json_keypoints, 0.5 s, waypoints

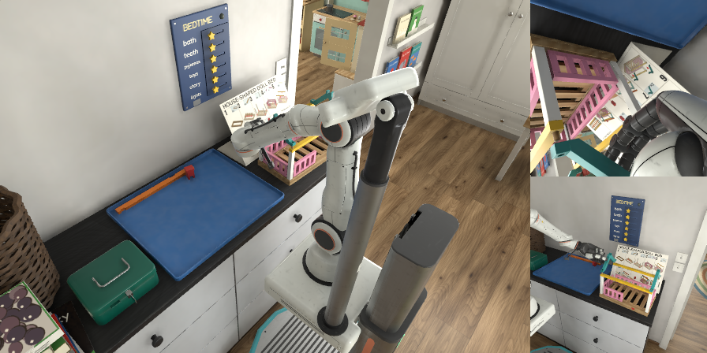R 510 -275 268, -6 -100 0, 73 -4 -68, 16, tips 21 48 176, 34 85 178, 8 85 177, -15 61 79, -31 60 72. Base. Camera -237 675 1086, 49 -57 -67, -75 -66 2
{"arm": {"points": [517.0, -154.8, 268.0, 497.1, -273.8, 280.2, 523.4, -275.3, 255.9], "thumb": [21.2, 47.7, 176.3], "index": [33.5, 84.5, 177.7], "middle": [8.5, 85.2, 177.3], "ring": [-14.7, 60.6, 79.4], "little": [-31.3, 59.5, 71.9]}, "base": [0.0, 0.0, 0.000]}

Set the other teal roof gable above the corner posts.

{"arm": {"points": [516.0, -154.9, 263.5, 501.8, -274.3, 270.5, 517.3, -275.1, 256.1], "thumb": [24.4, 77.2, 165.7], "index": [31.1, 69.8, 172.1], "middle": [8.2, 71.9, 171.5], "ring": [-14.3, 60.3, 79.1], "little": [-30.7, 59.5, 71.7]}, "base": [0.0, 0.1, 0.000]}
